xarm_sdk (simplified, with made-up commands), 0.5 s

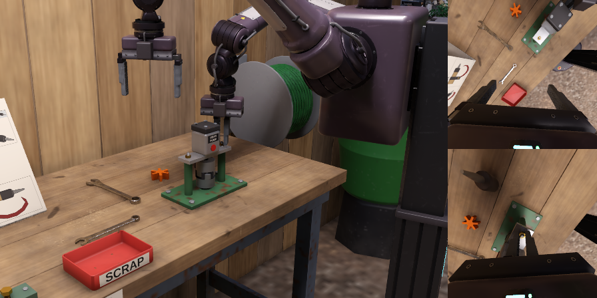R 432 -26 134, 0 0 -100, -96 -28 0, 12. L 483 231 317, 0 0 -100, -95 -32 0, 110. Base. Camera -168 1164 578, 42 -84 -33, -89 -45 1
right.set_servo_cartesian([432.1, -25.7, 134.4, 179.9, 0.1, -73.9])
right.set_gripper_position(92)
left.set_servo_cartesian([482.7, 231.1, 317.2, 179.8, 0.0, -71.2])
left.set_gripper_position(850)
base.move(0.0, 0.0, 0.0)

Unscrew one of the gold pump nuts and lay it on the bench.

right.set_servo_cartesian([431.5, -26.1, 134.9, 180.3, 0.1, -39.0])
right.set_gripper_position(0)
left.set_servo_cartesian([482.9, 230.9, 317.2, 179.8, 0.0, -71.2])
base.move(0.0, 0.1, 0.0)
